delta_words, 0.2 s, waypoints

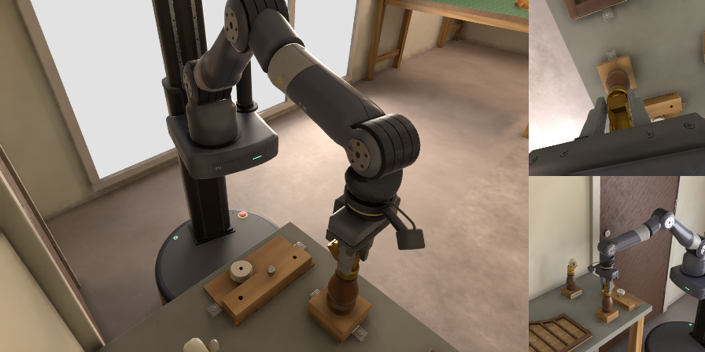R 141 467 367, -1 100 1, -75 0 -66, 33. Base. Camera 644, -1 62 78, 100 1 0

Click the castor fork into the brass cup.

R right 0 tipaway 0 open 20
